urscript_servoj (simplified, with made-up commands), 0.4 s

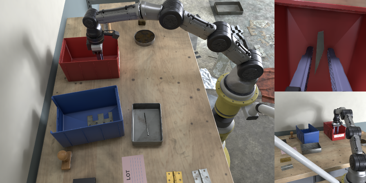R joints 15 50 8 47 0 75 -15, 584 -152 26, 1 0 -100, 0 100 0, 28. Camera 445 565 775, -1 -59 -81, -100 7 -3
servoj([0.2553, 0.8756, 0.1360, 0.8199, 0.0037, 1.3034, -0.2603])
rq_move(167)

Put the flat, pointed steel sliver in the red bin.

servoj([0.2538, 0.8103, 0.0591, 0.7688, -0.0006, 1.4247, -0.2579])
rq_move(40)
